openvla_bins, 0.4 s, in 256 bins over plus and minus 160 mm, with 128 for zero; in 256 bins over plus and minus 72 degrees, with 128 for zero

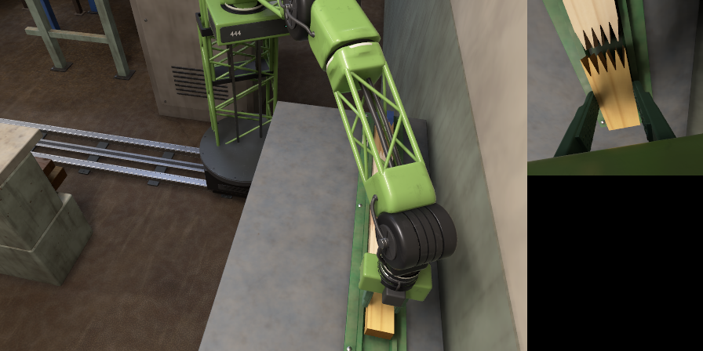R 226 251 775, 1 67 74, 98 15 -15, 47. Base. Camera 793, -1 -67 -74

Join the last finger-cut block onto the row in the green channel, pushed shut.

129 129 130 128 128 128 81 128 128 128
